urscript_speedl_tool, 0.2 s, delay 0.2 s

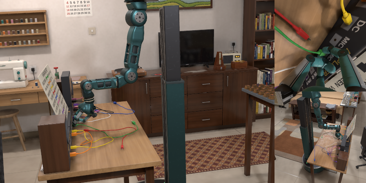R -387 591 1730, -58 80 -11, -79 -59 -15, 23, tips 0 30 106, 13 8 149, -12 7 149. Base. Camera 628, -1 23 97, 100 5 0

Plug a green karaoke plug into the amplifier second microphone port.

speedl(in_tool([0.007, -0.001, -0.001, 0.00, 0.00, 0.00]), a=5)
rq_move(242)
set_thumb([0.000, 0.000, 0.000])
set_index([0.000, 0.000, 0.000])
set_middle([0.000, 0.000, 0.000])
set_base([0.000, 0.000, 0.00])
